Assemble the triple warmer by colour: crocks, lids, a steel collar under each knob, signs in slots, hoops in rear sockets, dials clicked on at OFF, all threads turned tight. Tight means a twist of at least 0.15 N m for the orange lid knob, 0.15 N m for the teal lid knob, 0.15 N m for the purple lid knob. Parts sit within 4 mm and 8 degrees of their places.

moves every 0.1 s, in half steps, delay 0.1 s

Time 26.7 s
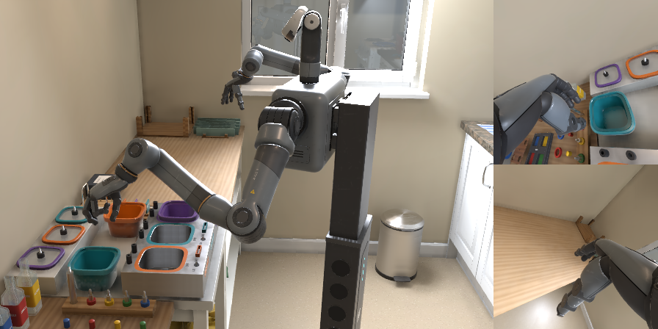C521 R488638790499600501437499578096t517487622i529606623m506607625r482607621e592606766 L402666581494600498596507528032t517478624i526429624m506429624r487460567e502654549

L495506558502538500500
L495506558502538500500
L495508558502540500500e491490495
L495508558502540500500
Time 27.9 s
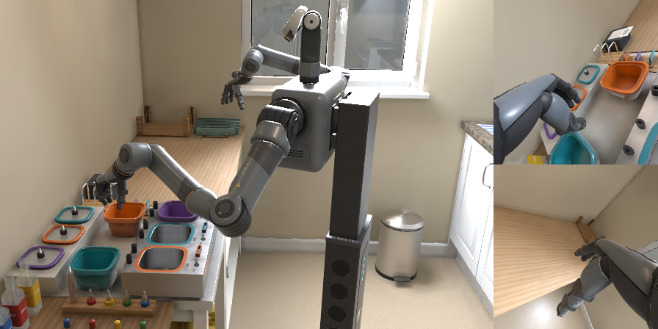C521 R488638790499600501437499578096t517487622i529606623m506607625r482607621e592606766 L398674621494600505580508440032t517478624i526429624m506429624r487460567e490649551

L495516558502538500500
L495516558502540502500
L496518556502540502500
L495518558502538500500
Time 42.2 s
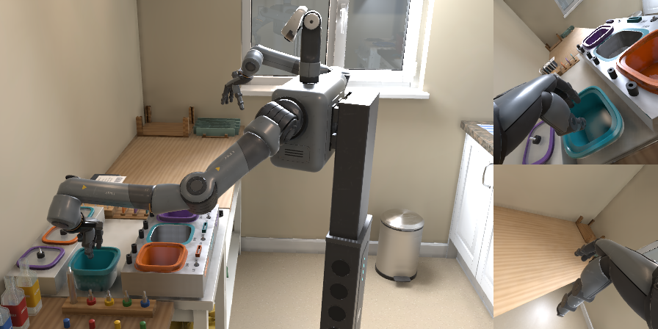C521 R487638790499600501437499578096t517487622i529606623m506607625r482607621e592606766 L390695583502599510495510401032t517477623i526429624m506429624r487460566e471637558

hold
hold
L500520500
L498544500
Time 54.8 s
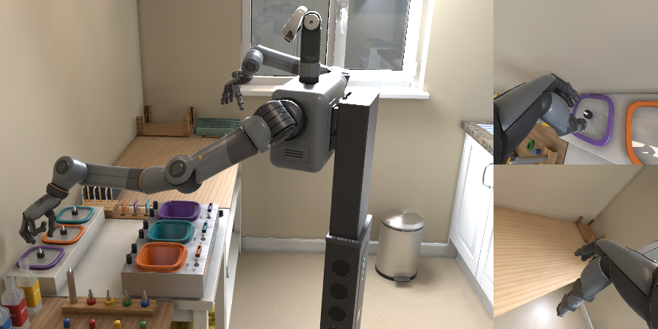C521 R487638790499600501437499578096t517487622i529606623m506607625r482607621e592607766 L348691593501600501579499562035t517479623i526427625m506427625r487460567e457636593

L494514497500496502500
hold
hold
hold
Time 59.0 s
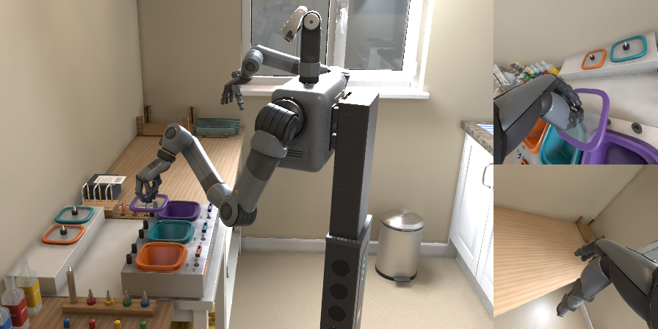C521 R487638790499600501437499578096t517487622i529606623m506607625r482607621e592606766 L427681646500600500577500564012t517466622i525438624m506437624r486458556e502672603

L578522556e563510538
L568530547e546506519
L544530531e524504504
L522526515e507502495
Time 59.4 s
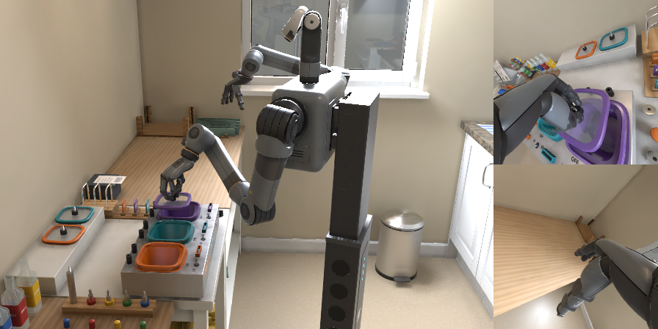C521 R488638790499600501437499578096t517487622i529606623m506607625r482607621e592606766 L444687658500600500577500564012t517466622i525438624m506437624r486458556e513673608

L508516503e499500494
Le498500498
hold
hold
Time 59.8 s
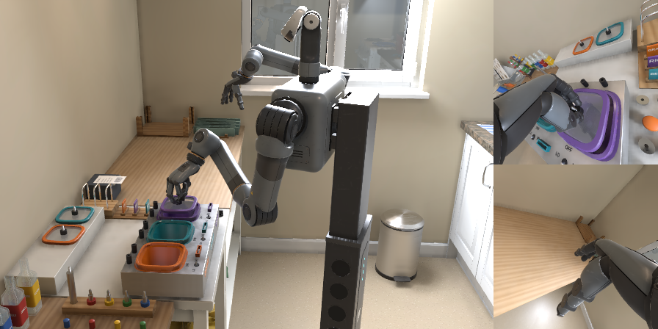C521 R487638790499600501437499578096t517487622i529606623m506607625r482607621e592606766 L445689659501600500577500564012t517466622i525438624m506437624r486458556e513673607

hold
L500500500
hold
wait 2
L502506502496498501500
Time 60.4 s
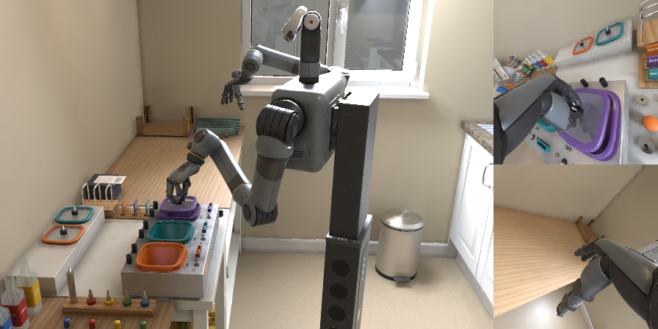C521 R487638790499600501437499578096t517487622i529606623m506607625r482607621e592606766 L445689659501600500577500564012t517466622i525438624m506437624r486458556e513673607

L502514502495496505500
L502518502497496504500
L502520500498498502500
L500516500
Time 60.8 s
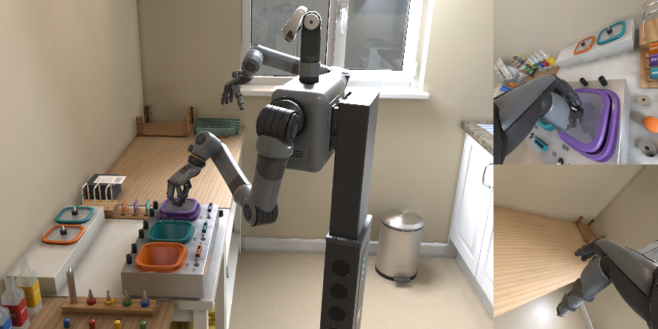C521 R488638790499600501437499578096t517487622i529606623m506607625r482607621e592606766 L445693659498600497576503565012t517466622i525438624m506437624r486458556e514674607

L500512500t503476490i499514495m500513494
L500506500t501492497i500505498m500505498
Lt500501500i500499500m500499500
Lt500501500i500499500
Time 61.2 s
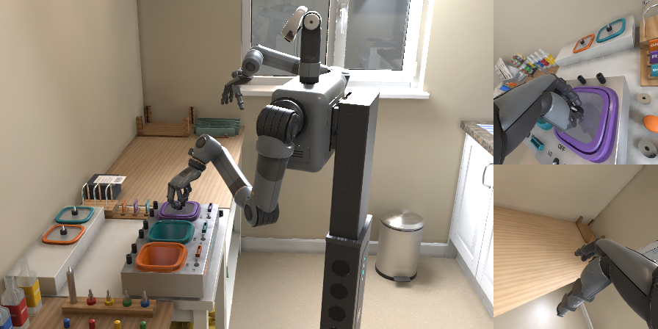C521 R488638790499600501437499578096t517487622i529606623m506607625r482607621e592606766 L445694659498600497576504565013t517467622i525437624m506437624r486458556e514674607

Lt500501500i500498500m500498500
Lt500502500i500498500m500498500
Lt500507500i501494500m500494500r500501502
Lt500512501i501490500m500489500r500501505
Lt500510501i501493500m500492500r500500506
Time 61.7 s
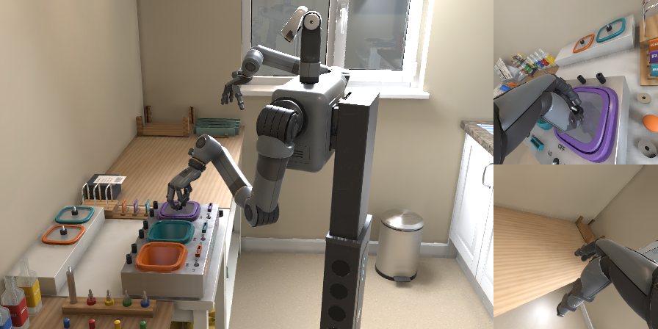C521 R488638790499600501437499578096t517487622i529606623m506607625r482607621e592606766 L445694659498600497576503565023t517472622i525432624m506432624r487458557e514674607

Li500497500m500497500r500501505
Lr500501505
Lt500503500r500501504
hold
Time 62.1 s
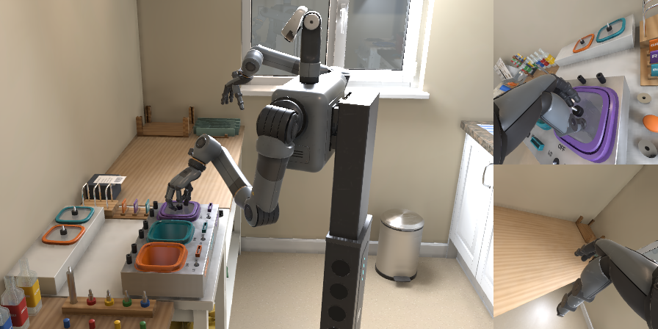C521 R488638790499600501437499578096t517487622i529606623m506607625r482607621e592606766 L445694659498600497576503565035t517479623i526427624m506427624r487459564e514674607

Lr500500502
Lt500502501
L500498500
L500482500
L499460496t501500500
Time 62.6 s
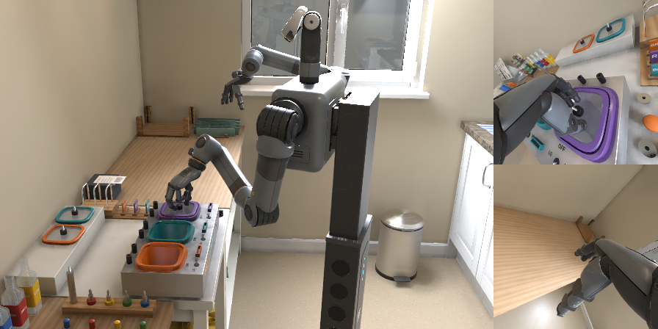C521 R488638790499600501437499578096t517487622i529606623m506607625r482607621e592606766 L445693659498600497576503565038t516481624i526427624m506427624r487460567e514674607

L492438483500506500500t500498500e501498508
L487428466500514500500e506500503
L480426444500522498500e498502486
L474426429500528498500
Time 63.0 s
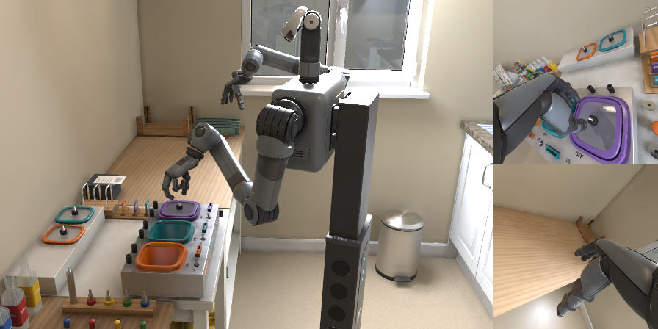C521 R488638790499600500437499578096t517487622i529606623m506607625r482607621e592606766 L442678652499600498582502558036t517480624i526427624m506427624r487460567e513673607

L471430423500530500500
L470434421500532500500
L468436420500532500500
L468438418498532500500
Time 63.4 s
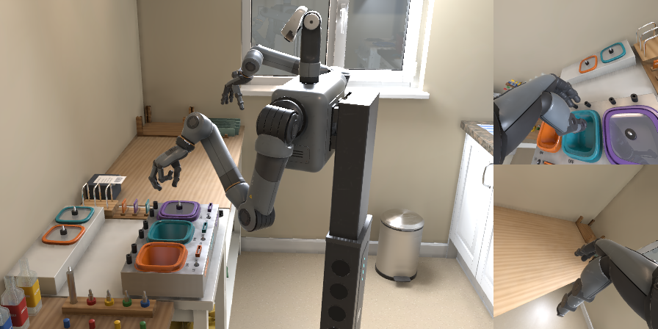C521 R487638790499600501437499578096t517487622i529606623m506607625r482607621e592606766 L435664635499600499593501537036t517480624i526427624m506427624r487460567e508673598

L468440416498534500500
L470442419500534498500e465490464
L471450423500530500500
L473456427500528500500e466486460
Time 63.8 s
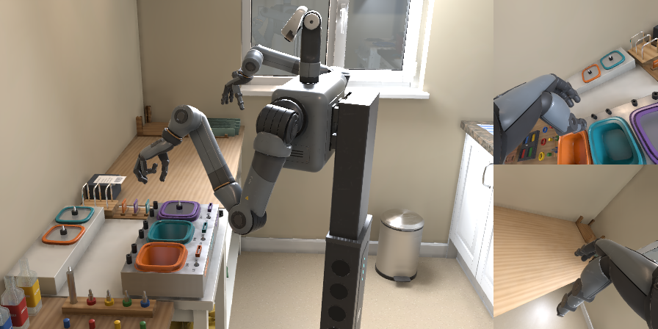C521 R488638790499600500437499578096t517487622i529606623m506607625r482607621e592606766 L429651618500600499599501513036t517480624i526427624m506427624r487460567e501671591

L473458427500530500500e460476431
L470454421500532500500e459470423
L467454412500534498500e464466430
L465458408500536498500e470464431
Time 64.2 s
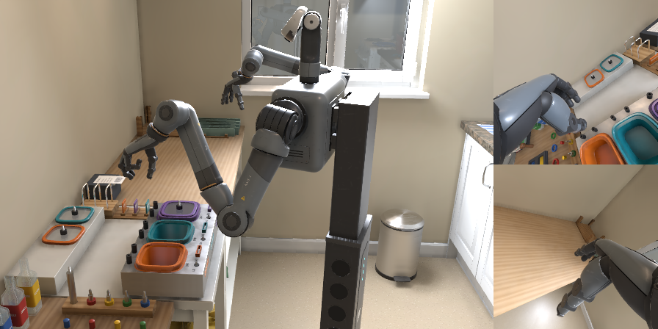C521 R488638790499600501437499578096t517487622i529606623m506607625r482607621e592606766 L421640598501600499599499485036t517480624i526427624m506427624r487460567e493665576

L466470414502536500500e485462423
L470482421502532500500e500462421
L477496440502524500500e512470435
L489510466500514500500e518484458
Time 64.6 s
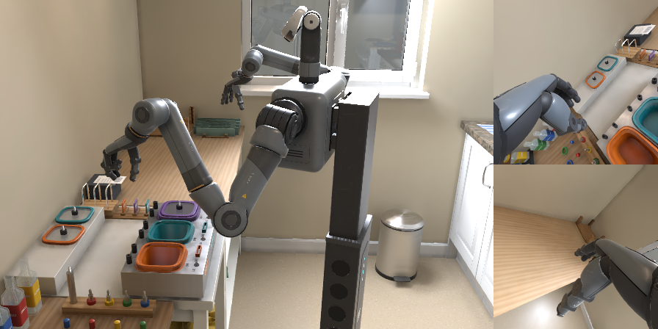C521 R487638790499600501437499578096t517487622i529606623m506607625r482607621e592606766 L416637584501600500594499465036t517480624i526427624m506427624r487460567e491658561

L496514485500506500500e517496478
L498508498
hold
hold
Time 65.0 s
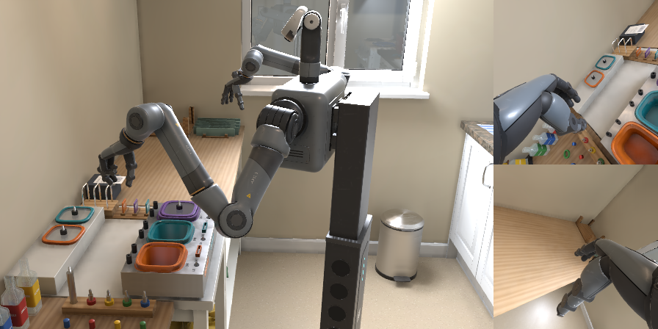C521 R488638790499600500437499578096t517487622i529606623m506607625r482607621e592606766 L415639582501600500593499463036t517480624i526427624m506427624r487460567e493657558

hold
R500496498 L500496500
R500484500e500484500 L500484500e502484498
R500466500e500466500 L500468500e504466499
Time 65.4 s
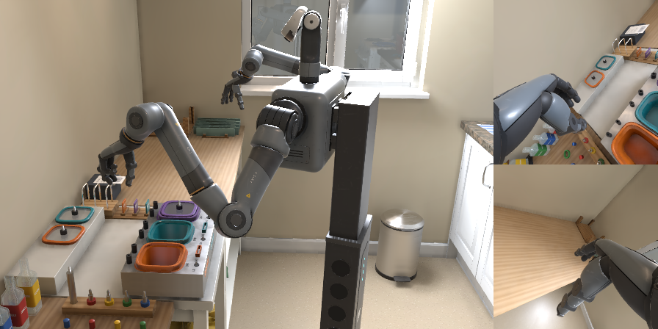C521 R487635790499600501437499578096t517487622i529606623m506607625r482607621e592605766 L415636582501600500593499463036t517480624i526427624m506427624r487460567e493656558

R500458500e500456500 L502458500e504456501
R502462500e500460500 L502462500e502460500
R502470500e500470500 L500472498e502470500
L500488498
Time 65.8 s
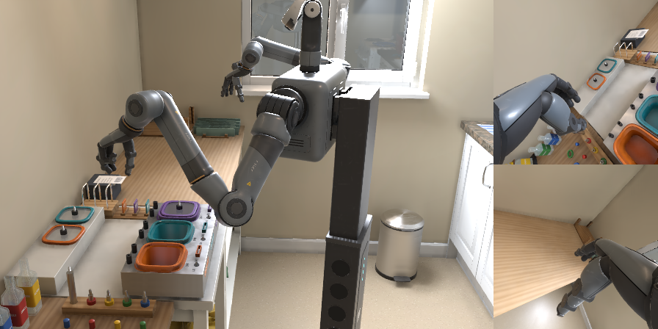C521 R488628790499600501437499578096t517487622i529606623m506607625r482607621e592597766 L415629582501600500593499463036t517480624i526427624m506427624r487460567e494647558

hold
hold
hold
L500498500
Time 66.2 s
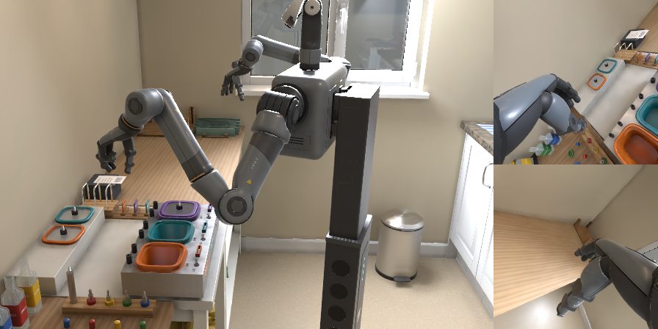C521 R488628790499600501437499578096t517487622i529606623m506607625r482607621e592597766 L415629582501600500593499463036t517480624i526427624m506427624r487460567e494647558

hold
B500500505
B500500513
B500500524
R496500497 B500500533
